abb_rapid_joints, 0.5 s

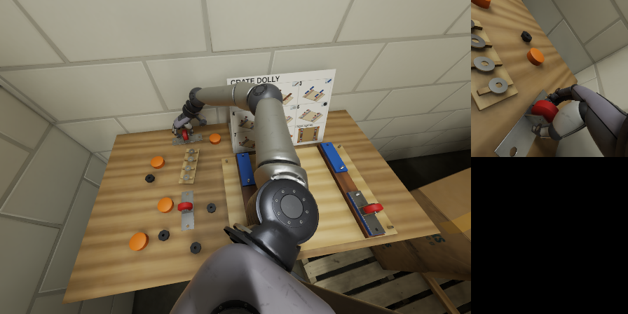R joints 100 60 55 69 -38 -45 -66, 559 -314 34, 0 0 -100, 65 76 0, 39, tips 13 13 105, 20 65 106, 5 64 106, -8 34 55. Torso joints 735. Base. Head -54 57. Camera 92 -59 594, 31 -44 -84, -81 -58 0
MoveAbsJ [99.7,59.7,54.7,69.0,-38.2,-45.1,-65.8], vmax, fine, tool0;
g_MoveTo 38.6;
Set_thumb [12.6,13.2,104.5];
Set_index [20.0,64.5,105.6];
Set_middle [4.9,64.2,105.5];
Set_ring [-8.5,33.6,55.1];
Set_torso [735.3];
Set_base [0.0,0.0,0.0];
Set_head [-54.3,57.3];

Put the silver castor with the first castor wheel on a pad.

MoveAbsJ [98.7,59.4,54.8,68.6,-37.6,-44.4,-66.6], vmax, fine, tool0;
g_MoveTo 11.3;
Set_thumb [12.7,20.4,104.5];
Set_index [20.0,53.5,105.6];
Set_middle [4.8,54.0,105.5];
Set_ring [-8.5,33.6,55.3];
Set_head [-54.2,57.2];
